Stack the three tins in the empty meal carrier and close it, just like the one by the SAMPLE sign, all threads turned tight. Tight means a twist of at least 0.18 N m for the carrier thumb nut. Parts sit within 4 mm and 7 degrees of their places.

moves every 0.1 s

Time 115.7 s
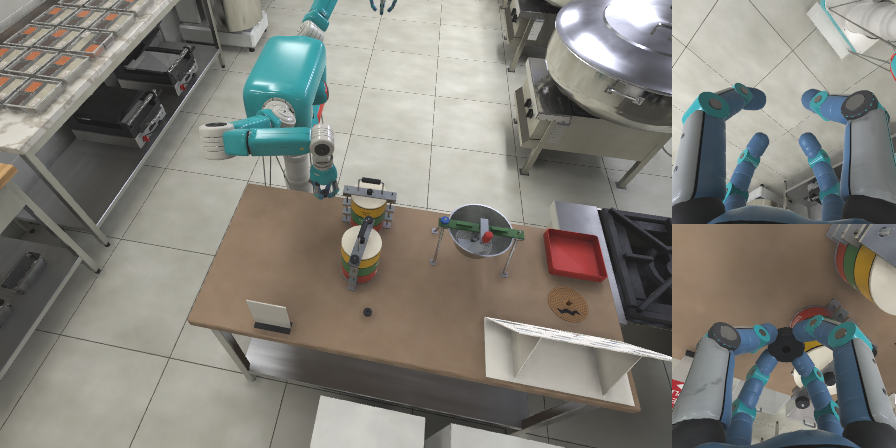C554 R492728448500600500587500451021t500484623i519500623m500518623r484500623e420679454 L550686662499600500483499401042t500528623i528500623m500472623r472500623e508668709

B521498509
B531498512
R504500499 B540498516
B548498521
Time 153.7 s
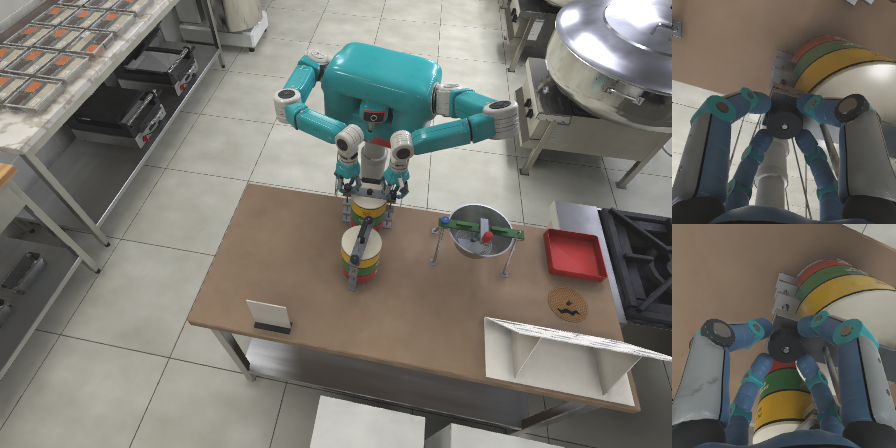C554 R510749474500600500582500443029t500480624i523500623m500523624r479500624e460704526 L550749467500600500443500418029t500521623i522500623m500478624r478500623e620677474

R500499501500497500500i499500499 L500498500500497500500t500494500i494500500m500507500r505500500e498497501
R500499501500526500500t500501500i501500500r504500500 L500499501500526500500i496500500m500504500r504500500e500501500
R500499502500547500500t500504499i495500499m500495498r506500498 L500499501500547500500t500499499i498500499m500504498r502500499
R500499501500555500500t500507497i490500496m500489495r511500495e499497501 L501499501500555499500t500495497i493500496m500509495r507500496
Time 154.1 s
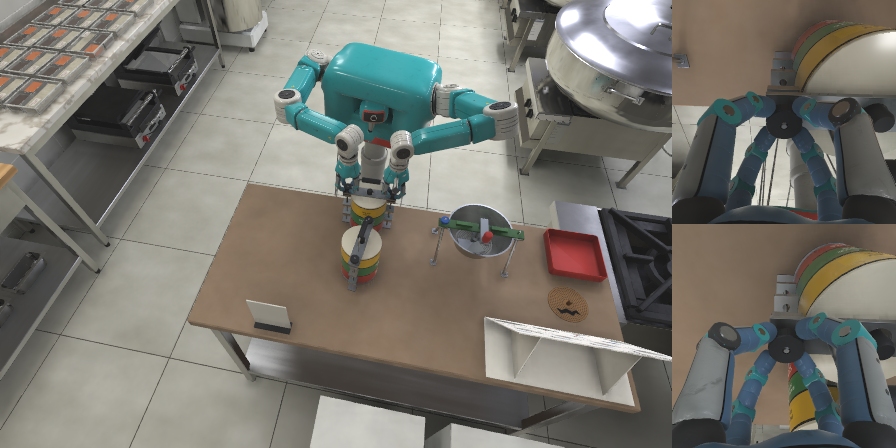C554 R510750474500600500550500413024t500483623i520500623m500521623r482500624e460704526 L550749467500600500413500450023t500519623i518500623m500482623r482500623e620678474

R500499501500549500500t500505498i493500498m500493497r507500497 L500499501500549499500t500496498i495500498m500506497r505500498
R500498501500529500500t500500499i501500500m500499500r501500500 L500499501499529500500t500499500i500500501m500500501r501500500
R500498501499503500500t500498500i504500500m500502500r497500500 L500498501500503500500t500502501i502500501m500498501r498500501
R500498501499473500500t500496500i505500500m500504500r496500500 L500499501500474500500t500503501i503500501m500497501r497500501
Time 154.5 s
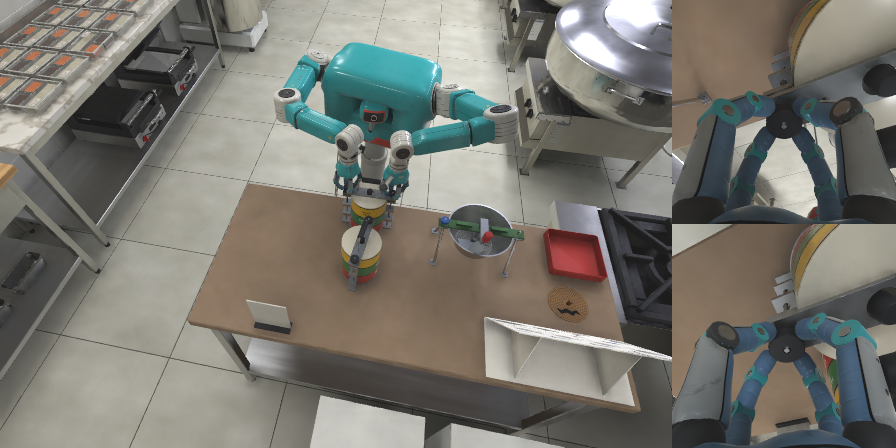C554 R510749474500600500525500403026t500482623i522500622m500521623r481500624e460703526 L550749467500600500403500475025t500519624i519500624m500481624r481500623e621680473

R500499500500453500500t500496500i506500500m500504500r495500500 L500499501500453501500t500504500i504500500m500496500r496500500e498492503
R501499501501446500500t500494500m500504500r493500500 L501499501500446501500t500506500i506500500m500494500r494500500
R501499501500452500500t500505500i494500501m500495500r505500500 L501498501500452501500t500496499i496500499m500504499r504500500
R501499501500471500500t500505500i489500501m500495500r506500500 L500499501500471500500t500493498i491500497m500510497r507500498
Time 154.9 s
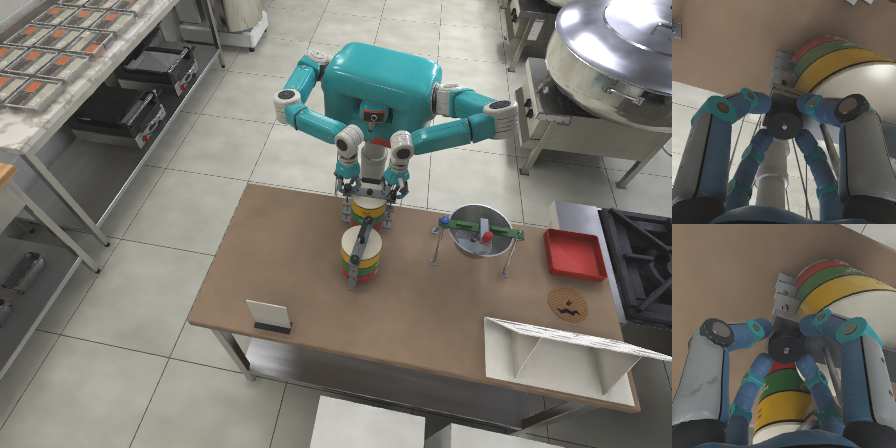C554 R510750474501600500582500443029t500480623i524500623m500523623r479500624e460704526 L550749467500600500443500418028t500521623i521500623m500479624r479500623e620677474

R500498501500497500500m500494500 L500498501500497500500t500497500i497500500m500503499r502500500
R500498501500527500500t500503500r504500500e499496501 L501499501500526500500t500499500i499500500m500501500r501500500
R500499501500547500500t500503498i496500497m500494497r506500497 L501498501500547500500t500497498i495500498m500506497r505500498
R500499501500555500500t500507497i491500495m500489495r511500495 L500498501500555499500t500493496i490500495m500512495r511500495e501505498
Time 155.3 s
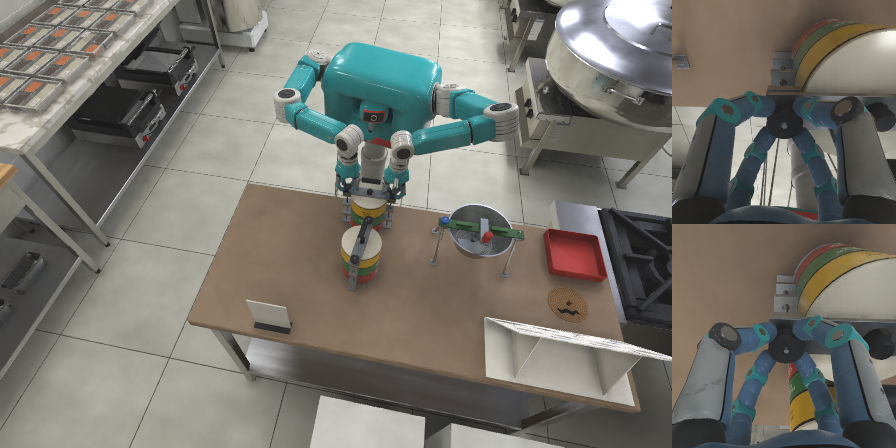C554 R510750474500600500550500413024t500483623i519500624m500520624r482500624e460703526 L550749467500600500413500450023t500519623i518500623m500482623r481500623e621678473

R500499501500547500500i490500494r511500494 L500499500499547499500t500491496i487500494m500514494r513500494
R500498501500526500500r510500495 L500498501499526500500t500494498i492500497m500508497r508500497
Rt500506497i489500495m500489495r511500495 Li493500497
Ri491500496m500490496r509500496
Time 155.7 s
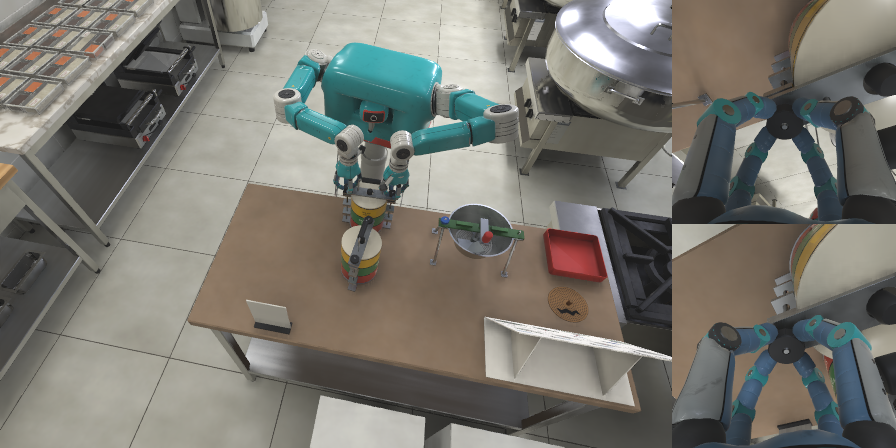C554 R510750474500600501518500402023t500484623i519500623m500520623r483500623e460703526 L550749467500600500402500482022t500518623i518500623m500483623r482500623e621679473

hold
Ri489500495m500489495r510500495 L500498501500500500500
Rt500505498i492500497m500492497r508500497 Lt500495498i494500497m500507497r507500497
R500498500499502500500t500502499i497500499m500497499r503500499 L500498501500502500500t500498499i497500499m500503499r503500499
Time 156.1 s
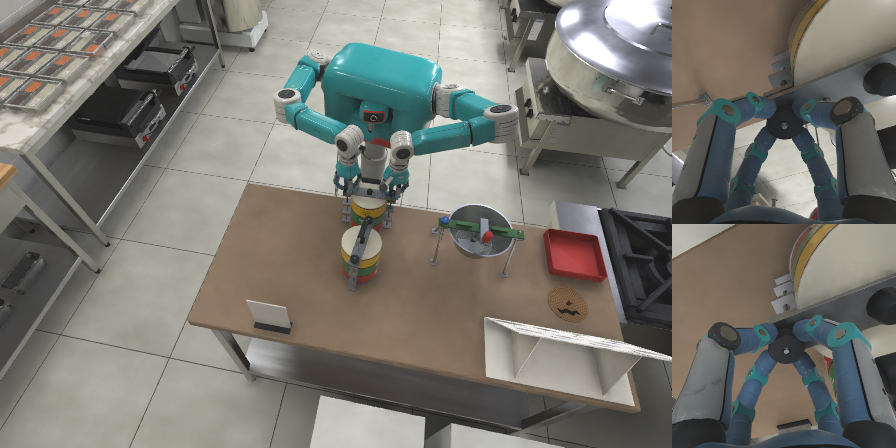C554 R510750474500600500518500402023t500484623i519500623m500520623r483500623e460703526 L550749467500600500402500482022t500518623i518500623m500482623r482500623e621679473

R500498500499503501500t500499500i501500500m500501500r499500500 L500498501500503500500t500501500i501500500m500499500r499500500
R500498501500485501500t500498500i502500500m500502500r498500500 L500498501500485500500t500502500i502500500m500498500r498500500
R500498501500461500500t500497500i503500500m500503500r497500500 L500499501500461500500t500503500i503500500m500497500r497500500
R500499501500448500500t500496500i504500500m500504500r496500500e500499500 L500499501500448501500t500504500i504500500m500496500r496500500e497492503
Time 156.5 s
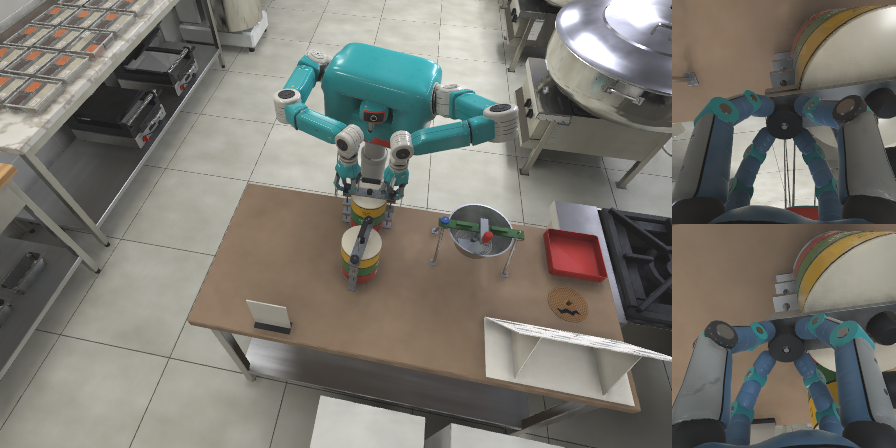C554 R510750474500600500552500414028t500481623i522500624m500522623r480500623e460704526 L550749467500600500414500448027t500521623i520500623m500480623r479500623e620679473

R500499501500446500500t500501500i496500500m500497500r502500500 L500499501500446501500t500498500i498500500m500503500r502500500
R501498501500461500500t500505500i494500500m500495500r505500500 L501498501500461500500t500495500i496500500m500505500r504500500
R501499501500482500500t500505500 L501498501500482500500t500495500
R501499501500512500500t500501499i496500498m500497498r503500498 L500499501500512500500t500496500i496500500m500501500r504500500
